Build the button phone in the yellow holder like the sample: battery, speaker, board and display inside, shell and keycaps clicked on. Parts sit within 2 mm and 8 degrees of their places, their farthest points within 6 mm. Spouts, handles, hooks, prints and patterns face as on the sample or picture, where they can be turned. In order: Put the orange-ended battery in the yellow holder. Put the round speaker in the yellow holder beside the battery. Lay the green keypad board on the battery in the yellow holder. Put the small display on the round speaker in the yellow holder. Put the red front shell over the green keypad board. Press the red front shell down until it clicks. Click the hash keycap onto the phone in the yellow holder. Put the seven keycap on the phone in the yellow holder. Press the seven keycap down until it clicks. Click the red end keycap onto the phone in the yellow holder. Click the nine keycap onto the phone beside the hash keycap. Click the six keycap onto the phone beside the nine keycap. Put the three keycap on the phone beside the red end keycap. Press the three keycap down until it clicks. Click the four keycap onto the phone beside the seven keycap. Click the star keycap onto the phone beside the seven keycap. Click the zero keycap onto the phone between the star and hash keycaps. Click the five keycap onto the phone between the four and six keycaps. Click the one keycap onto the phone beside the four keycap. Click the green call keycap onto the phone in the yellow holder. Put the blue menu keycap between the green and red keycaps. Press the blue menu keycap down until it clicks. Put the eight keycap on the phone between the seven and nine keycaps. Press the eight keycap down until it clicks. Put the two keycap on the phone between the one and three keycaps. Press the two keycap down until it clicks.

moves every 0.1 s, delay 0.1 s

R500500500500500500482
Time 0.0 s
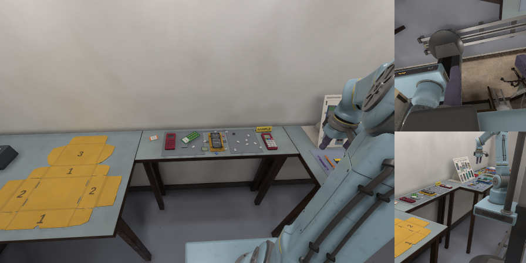C543 R602604342500600500600500504072e555521283

R495500502500502500500
R488500506501506500500
R477500512502511501500
R465500518503517502500
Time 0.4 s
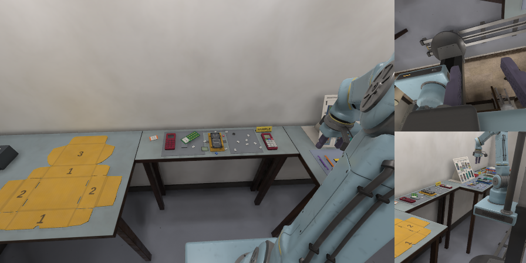C543 R598604344500600501600500498054e554520283

R457500523503521502500
R453500525503523502500
R451500525504524503500
R451500525504524504500
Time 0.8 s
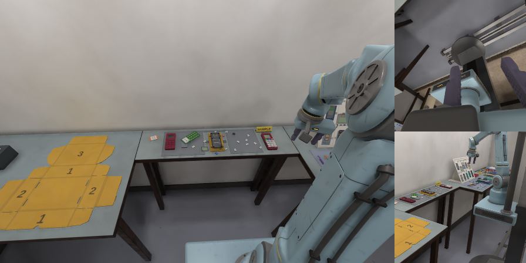C543 R579604354498600507594504467054e550520283

R452500525503524504500
R452501526503524504500
R452501525503524505500
R451502525503524505500
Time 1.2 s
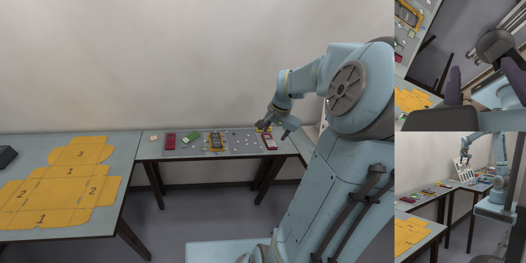C543 R558604365496599513576511436054e545520285

R450507526503524505500
R452512526503524506500
R453516525503524507500
R453520525503523507500
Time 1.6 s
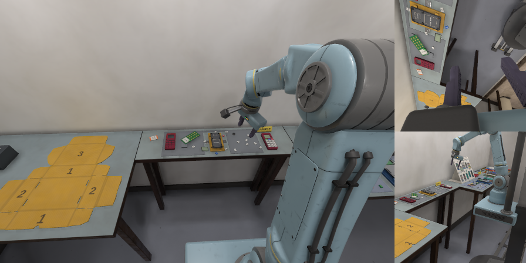C543 R536608377493598519547520414054e540522292

R452525525502523507500
R452529526502524507500
R451532526502524507500
R452533526503523508500
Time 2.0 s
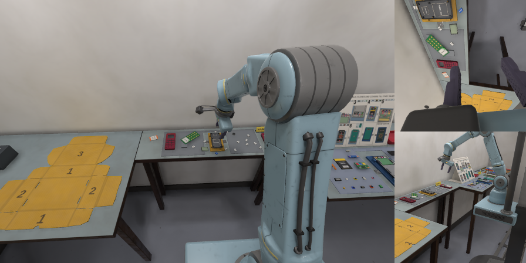C543 R515619388491596525512526404054e532527304

R452536526502523509500
R452538526502524509500
R451538526502524509500
R452537525502522509500
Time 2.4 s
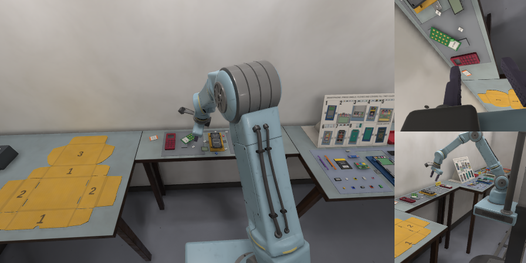C543 R494635399489594531475528407054e517537317

R454537526502522510500
R452538527501523510500
R453535526501522510500
R453533526501522511500
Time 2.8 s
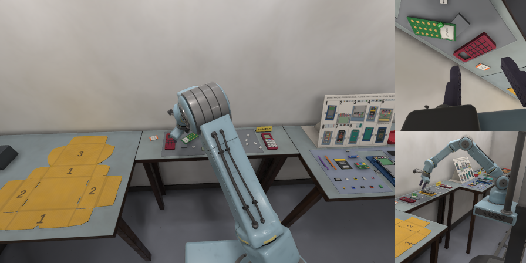C543 R472651410487592537442523422054e499553327

R453530527501522511500
R452528527501522512500
R453524526501521512500e472551509
R458519525501519511500
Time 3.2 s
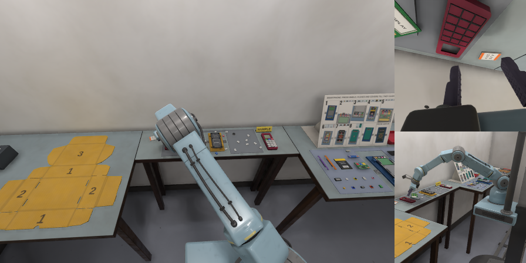C543 R451664421484589542417511445054e482574332

R466514521501516509500
R476510515501511507500e486536501
R488505509501506504500
R495502504
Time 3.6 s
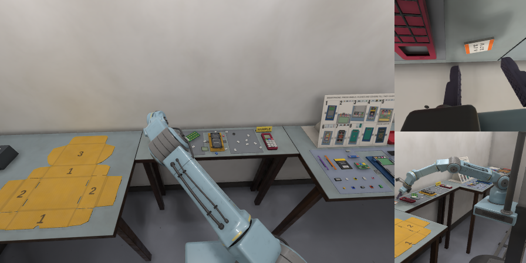C543 R437669429483587546407501464054e473593334

hold
hold
hold
hold
R497511507
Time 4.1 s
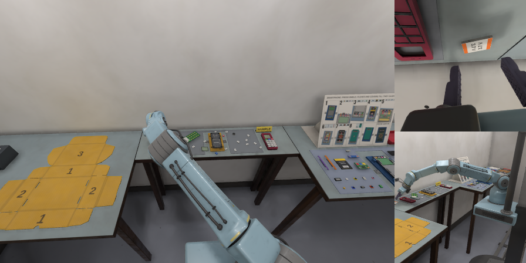C543 R437669429483587547406500465054e473596334

R493522513
R494523512
R495514508
R497509506
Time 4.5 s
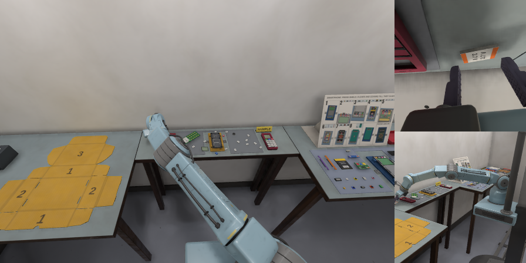C543 R434677433483587547406500465054e474607337

R498510505
R499506503
R499503501500499500493
R499501501
